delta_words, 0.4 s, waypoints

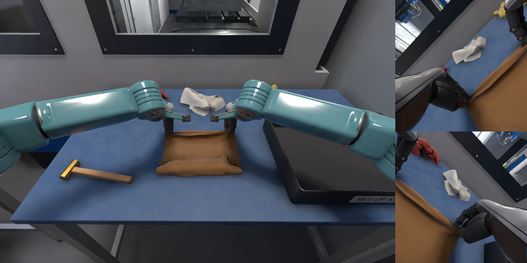R 110 418 456, 0 100 4, 0 -4 100, 0, tips 14 46 121, 25 51 124, 4 54 124. L -96 418 455, 0 100 4, 0 4 -100, 0, tips 15 -39 125, 22 -49 125, 5 -47 126. Base. Head 0 43. Camera 457, 0 68 73, 100 0 0

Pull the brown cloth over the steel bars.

R up 3 near 1 tipaway 0t504521490i494485493m501490496 L left 1 up 3 near 1 tipaway 0t504468485i496520490m500511493 B500500500 E500500
